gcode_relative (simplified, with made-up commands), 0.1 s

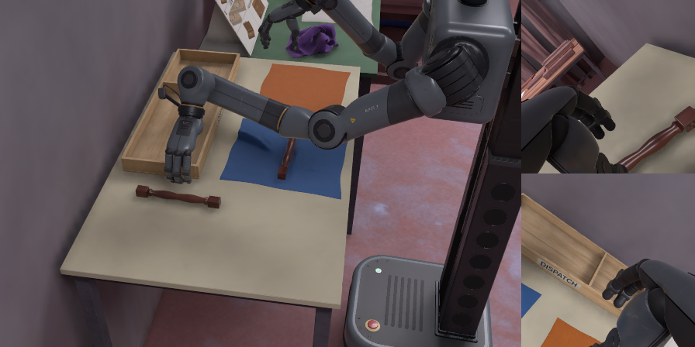R 527 -211 197, 4 5 -100, 100 1 4, 60, tips 17 8 124, 27 85 125, 6 85 124, -16 86 121. L 681 274 93, -1 5 -100, -3 -100 -5, 44, tips 17 -16 124, 26 -77 125, 6 -77 125, -15 -77 121. Base. Camera 227 1426 1120, 16 -75 -65, -98 -21 0

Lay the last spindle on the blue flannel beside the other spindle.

T1 G91 G1 X0.0 Y0.0 Z0.0 A0.0 B0.0 C0.0 S60.1
T2 G91 G1 X0.8 Y1.3 Z-0.1 A0.0 B0.0 C0.4 S43.8
